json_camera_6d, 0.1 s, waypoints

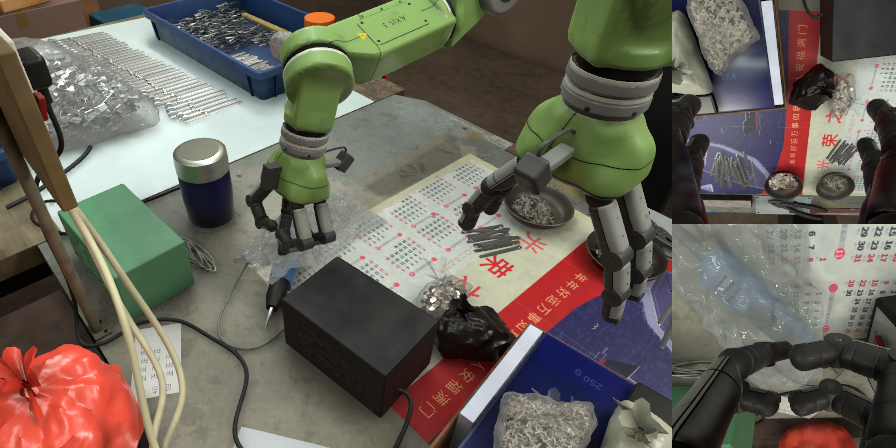R -73 32 729, -20 84 51, 65 50 -57, 0, tips 0 0 147, 18 12 108, -18 11 108, -18 -11 108. L 191 24 473, -1 76 66, -65 -50 57, 126, tips 18 74 147, 18 -74 147, -18 -74 147, -18 74 147. Camera 557, 1 -76 -66
{"right": {"position": [-0.073, 0.032, 0.729], "rotation": [0.734, -0.212, 0.645, 0.648, 0.502, -0.573], "gripper": 0.000, "thumb": [0.000, 0.000, 0.147], "index": [0.018, 0.012, 0.108], "middle": [-0.018, 0.011, 0.108], "ring": [-0.018, -0.011, 0.108]}, "left": {"position": [0.191, 0.024, 0.473], "rotation": [-0.761, 0.422, -0.492, -0.648, -0.502, 0.573], "gripper": 0.126, "thumb": [0.018, 0.074, 0.147], "index": [0.018, -0.074, 0.147], "middle": [-0.018, -0.074, 0.147], "ring": [-0.018, 0.074, 0.147]}}

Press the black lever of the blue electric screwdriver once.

{"right": {"position": [-0.072, 0.038, 0.734], "rotation": [0.734, -0.211, 0.645, 0.648, 0.501, -0.574], "gripper": 0.000, "thumb": [0.000, 0.000, 0.147], "index": [0.018, 0.012, 0.108], "middle": [-0.018, 0.012, 0.108], "ring": [-0.018, -0.012, 0.108]}, "left": {"position": [0.190, 0.024, 0.473], "rotation": [-0.761, 0.422, -0.493, -0.649, -0.502, 0.572], "gripper": 0.126, "thumb": [0.018, 0.074, 0.147], "index": [0.018, -0.074, 0.147], "middle": [-0.018, -0.074, 0.147], "ring": [-0.018, 0.074, 0.147]}}
